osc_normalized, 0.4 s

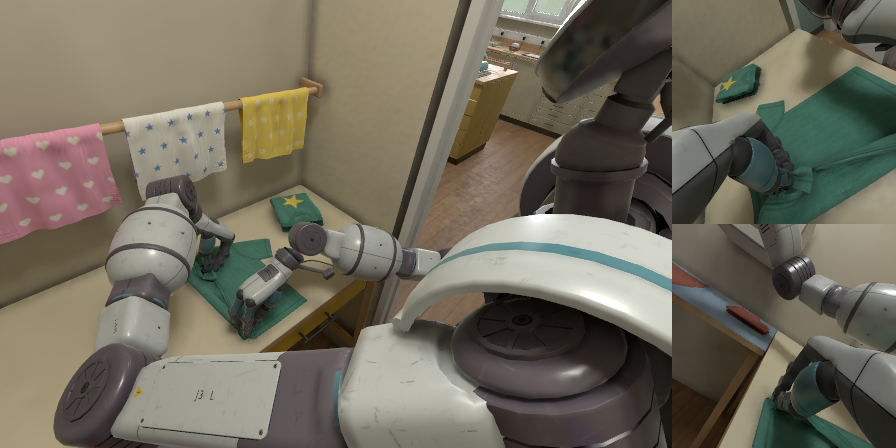R 523 142 829, 2 40 -92, 6 92 40, 0, tips 22 50 154, 30 65 155, 4 57 153. L 749 89 829, 0 25 -97, 2 97 25, 0, tips 23 -49 154, 31 -65 155, 11 -63 156. Base. Camera 115 413 1526, 46 -64 -61, -75 -65 12

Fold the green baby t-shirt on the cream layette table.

[0.006, 0.038, 0.028, 0.240, -0.011, 0.002, 1.00, 0.000, 0.000, 0.000, 0.000, 0.000, 0.000, 0.000, 0.000, 0.000, 0.001, 0.005, 0.010, 0.216, -0.002, -0.027, 1.00, 0.000, 0.000, 0.000, 0.000, 0.000, 0.000, 0.000, 0.000, 0.000, 0.000, 0.000, 0.000]
